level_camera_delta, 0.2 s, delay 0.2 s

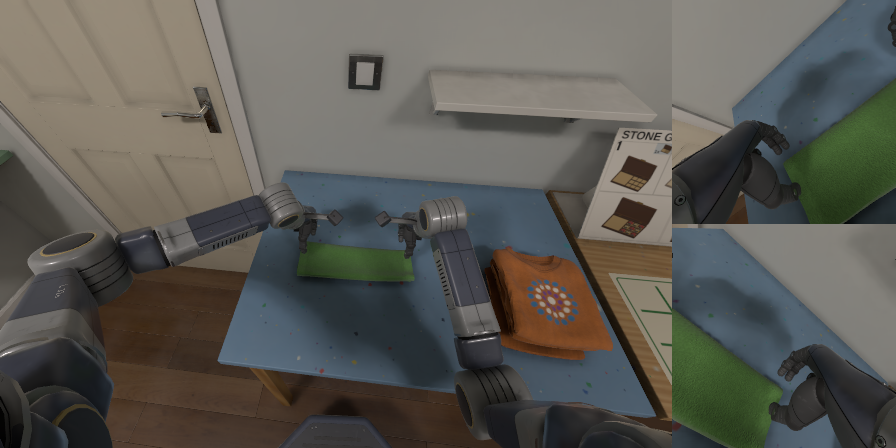R 182 610 438, -1 99 -11, 5 11 99, 40, tips 15 19 124, 23 74 125, 7 74 125, -10 40 66, -22 39 60. L -76 611 459, -2 99 -11, -16 -12 -98, 51, tips 15 -14 124, 24 -80 125, 6 -79 126, -10 -41 66, -22 -39 60. Base. Camera 1462, 0 77 64, 100 0 0

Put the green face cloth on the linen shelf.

R500513501497500500501t500500500i500500500m500500500r500500500l500500500 L500513500498500500501t500500500i500500500m500500500r500500499l501500500 B500500500
